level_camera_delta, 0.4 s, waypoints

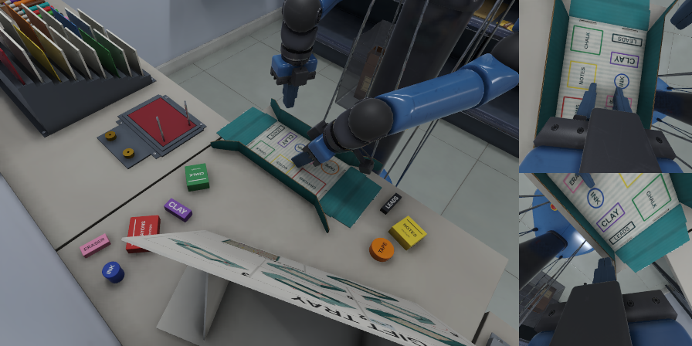R 95 515 626, 0 100 -1, -95 -1 -32, 0. L 128 565 484, -37 86 34, 68 1 73, 33. Base. Camera 1384, 3 79 61, 100 -4 0

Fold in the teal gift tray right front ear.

R498537544501534500500 L503506502500500499501 B500500500
